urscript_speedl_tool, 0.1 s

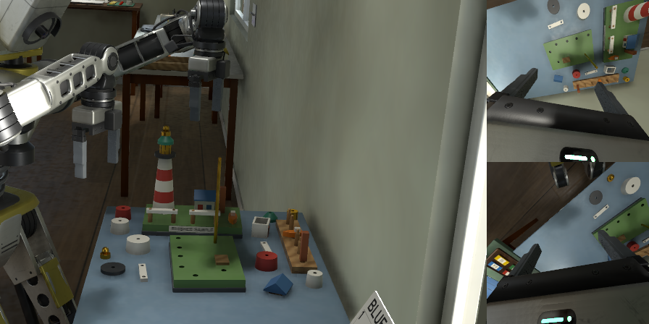R -263 432 1423, 0 100 0, 35 0 94, 110. L -60 350 1605, 0 100 0, 35 0 94, 110. Base. Camera 728, 2 28 96, 100 -6 0

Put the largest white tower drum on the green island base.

speedl(in_tool([0.000, 0.000, 0.000, 0.00, 0.00, 0.00]), a=5) # right
rq_move(0) # right
speedl(in_tool([0.000, 0.000, 0.000, 0.00, 0.00, 0.00]), a=5) # left
rq_move(0) # left
set_base([0.069, 0.001, 0.58])
